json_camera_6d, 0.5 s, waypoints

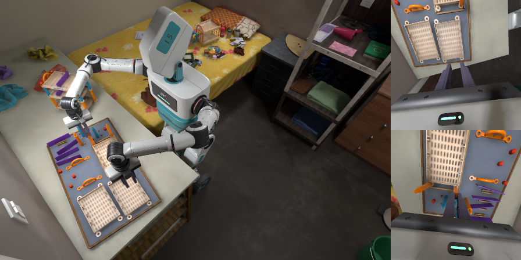R -625 25 1298, -3 60 80, -80 46 -38, 8. L -292 236 1008, -3 60 80, 79 -47 39, 27. Base. Camera 1218, 3 -60 -80
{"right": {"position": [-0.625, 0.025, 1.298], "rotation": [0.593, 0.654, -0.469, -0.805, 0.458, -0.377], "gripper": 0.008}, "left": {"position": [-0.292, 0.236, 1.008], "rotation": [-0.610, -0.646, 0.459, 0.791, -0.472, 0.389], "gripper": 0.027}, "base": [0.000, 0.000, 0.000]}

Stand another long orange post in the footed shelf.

{"right": {"position": [-0.625, 0.024, 1.297], "rotation": [0.586, 0.659, -0.472, -0.810, 0.452, -0.374], "gripper": 0.022}, "left": {"position": [-0.292, 0.236, 1.008], "rotation": [-0.610, -0.646, 0.459, 0.791, -0.472, 0.389], "gripper": 0.027}, "base": [0.000, 0.000, 0.000]}
